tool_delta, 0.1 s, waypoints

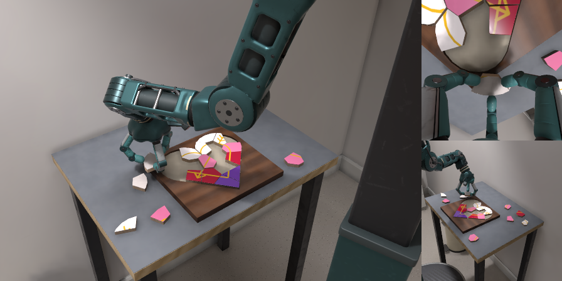R -145 683 805, 0 100 -1, -53 -1 -85, 41, tips 0 -31 137, 23 14 136, -24 14 136. Base. Camera 731, 0 61 80, 100 0 0

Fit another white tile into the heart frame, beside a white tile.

R506451500501500561486t500505498i494495496m507496496 B500500500
